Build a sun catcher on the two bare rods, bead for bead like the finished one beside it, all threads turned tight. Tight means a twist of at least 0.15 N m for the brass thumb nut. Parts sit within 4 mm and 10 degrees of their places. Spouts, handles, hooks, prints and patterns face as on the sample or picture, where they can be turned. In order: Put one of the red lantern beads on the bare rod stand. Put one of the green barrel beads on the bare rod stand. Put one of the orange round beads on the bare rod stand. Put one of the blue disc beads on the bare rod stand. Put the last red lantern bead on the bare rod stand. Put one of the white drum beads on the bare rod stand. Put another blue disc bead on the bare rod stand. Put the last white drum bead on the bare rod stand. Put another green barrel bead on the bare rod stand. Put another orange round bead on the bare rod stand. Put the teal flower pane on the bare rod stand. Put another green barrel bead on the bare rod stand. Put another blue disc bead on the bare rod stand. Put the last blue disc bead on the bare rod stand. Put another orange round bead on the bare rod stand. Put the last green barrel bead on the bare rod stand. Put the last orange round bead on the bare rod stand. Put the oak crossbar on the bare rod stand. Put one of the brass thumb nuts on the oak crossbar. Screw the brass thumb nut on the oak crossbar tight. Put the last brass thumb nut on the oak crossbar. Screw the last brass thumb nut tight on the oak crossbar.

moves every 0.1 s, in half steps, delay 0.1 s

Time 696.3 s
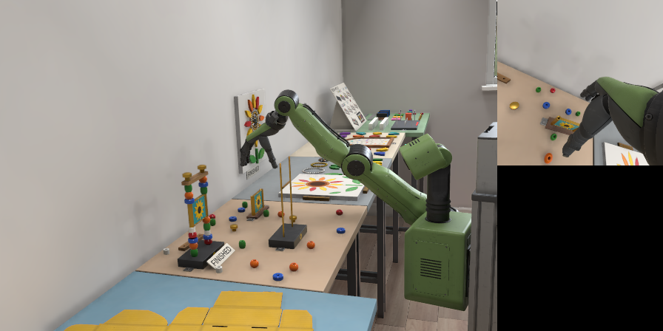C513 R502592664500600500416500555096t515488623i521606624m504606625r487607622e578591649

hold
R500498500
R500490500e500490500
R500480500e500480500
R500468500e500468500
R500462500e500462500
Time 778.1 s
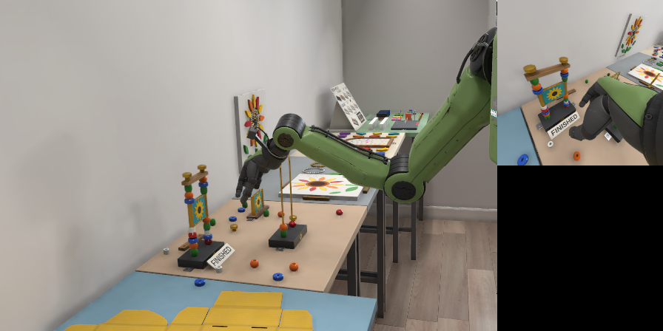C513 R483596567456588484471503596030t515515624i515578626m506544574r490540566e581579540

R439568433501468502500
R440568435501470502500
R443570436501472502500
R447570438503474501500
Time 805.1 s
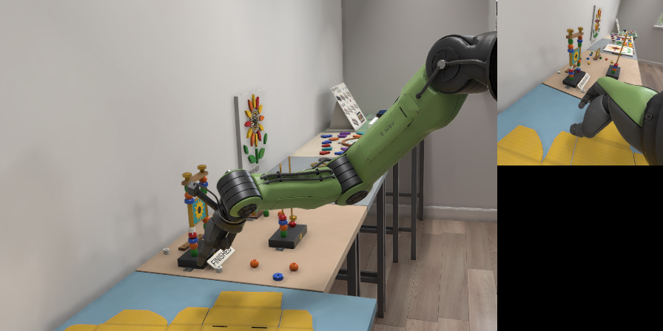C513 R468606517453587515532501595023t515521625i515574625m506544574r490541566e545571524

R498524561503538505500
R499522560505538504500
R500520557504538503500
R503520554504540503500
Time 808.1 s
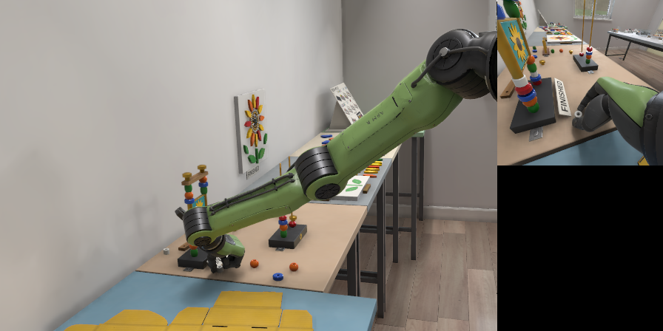C513 R472632560472587541582500557005t515534625i515565625m506544574r490541566e531564513

Rt500503499i500498500
Rt500507497i501494498m500500499r500500498
Rt500509496i501492497m500500497r500500497
Rt500506498i501495498
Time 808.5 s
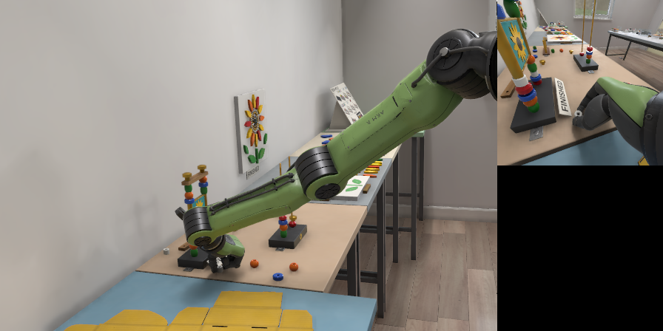C513 R472633560472587541582500557003t515536624i515563625m506544573r490541565e531564513

Rt500504499i500497499m500500497r500500497
Rm500500497r500500497
Rm500500497r500501498
Rt500504499r500501499
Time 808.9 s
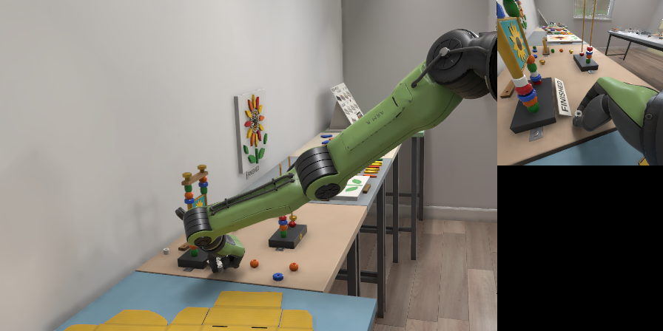C513 R472633560472587541582500557003t515536624i515564625m506544569r490541561e531564513

hold
R500498500
R499486498504504503500
R500472496507508505500
R504452482511508503500
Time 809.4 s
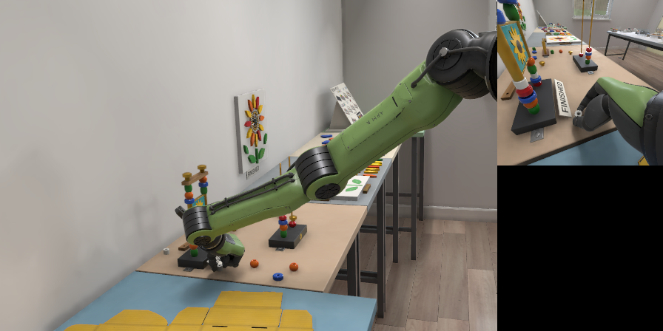C513 R472629559472585545584500554003t515536624i515564625m506544568r490542561e531565514

R506440467512506500500
R506442446509494500500
R505454435505480497500i501495499
R502464435501470497500t501506499m500500499r500500499
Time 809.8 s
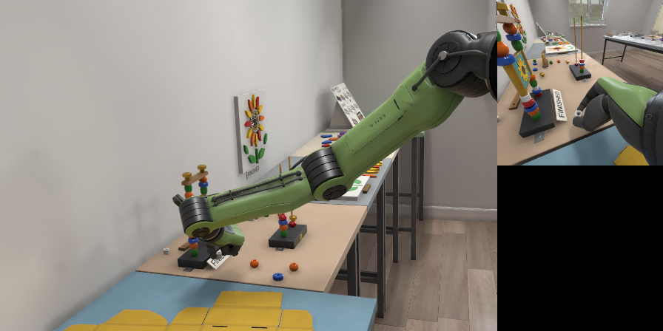C513 R472619550470582548582496558003t515536624i515564625m506544568r490542561e537567519

R495470443499464498500t501507498i501494498m500500498r500500498
R492472445496462497500i501493498m500500498r500501498
R489474444495462496500t501508497i501492498m500500497r500501498
R488474442494462497500t501507498r500501498
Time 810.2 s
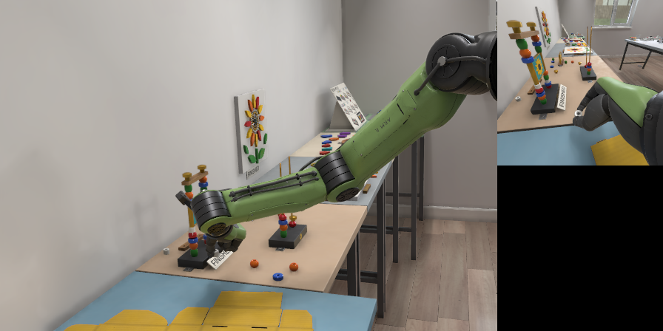C513 R470612536460584536561496579002t515536624i515563625m507544565r490542558e542569523

R491476443495462498500t500504499i500496499m500500499r500500499
R493474442496462497500t500503499m500500502r500499501
R492472440495464496500r500499502
R492470438495464496500m500500503r500499502
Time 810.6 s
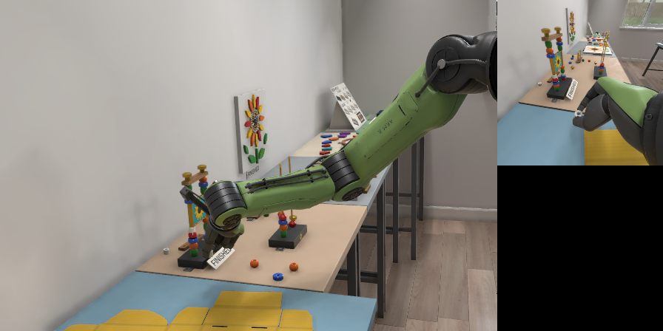C513 R469607524454586521538498592003t515536624i515563625m507544566r490542559e545570525

R493470435495462496500
R494468432495462496500
R494466432495462496500
R492466433495462496500
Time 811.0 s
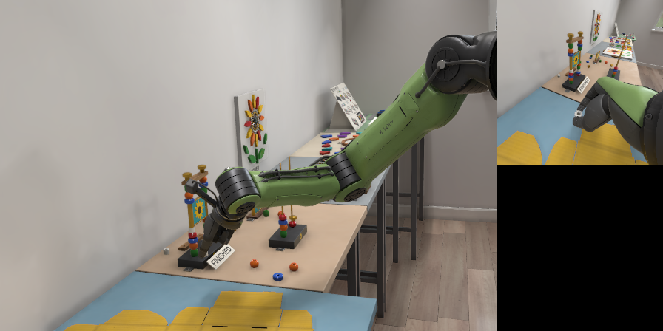C513 R468601511453588508516499599003t515536624i515563625m507544567r490541559e545570525

R493468435498462497500
R492470438497462499500
R492472438498462501500
R493472439499462503500
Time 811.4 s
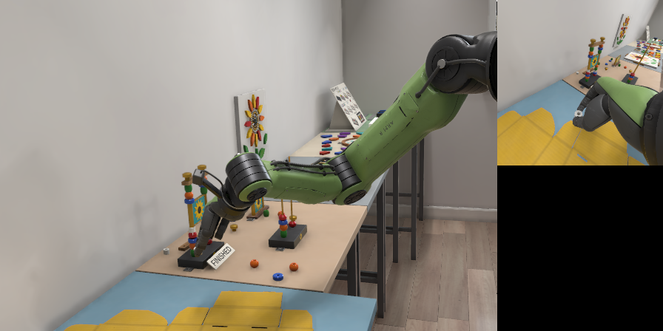C513 R466594496454588492485501599003t515536624i515563625m507544567r490541559e545571523

R494474441499464503500
R495478446499468503500
R494480453500472504500
R495486466500480504500
